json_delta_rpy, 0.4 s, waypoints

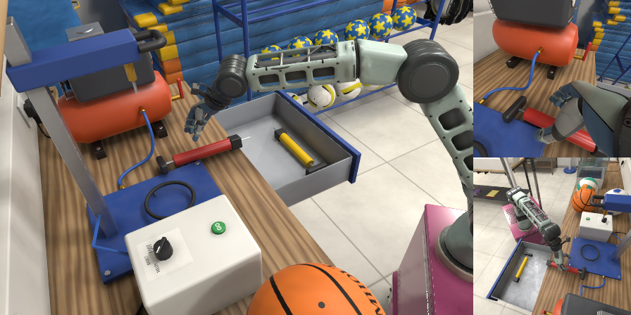R 1074 7 1005, 26 52 -82, 67 -70 -24, 54, tips 13 6 105, 18 73 106, 3 72 105, -10 73 102, -23 75 92. Camera 671 673 1576, 29 -69 -66, -94 -32 -8

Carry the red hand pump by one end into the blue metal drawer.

{"arm": {"position": {"x": 21.4, "y": 7.0, "z": -20.3}, "rotation": {"roll": 0.2, "pitch": -0.1, "yaw": -0.3}, "thumb": {"thumb_x": 0.1, "thumb_y": -0.3, "thumb_z": 0.0}, "index": {"index_x": 0.0, "index_y": 0.2, "index_z": 0.0}, "middle": {"middle_x": 0.0, "middle_y": 0.2, "middle_z": 0.0}, "ring": {"ring_x": -0.1, "ring_y": 0.6, "ring_z": 0.0}}}
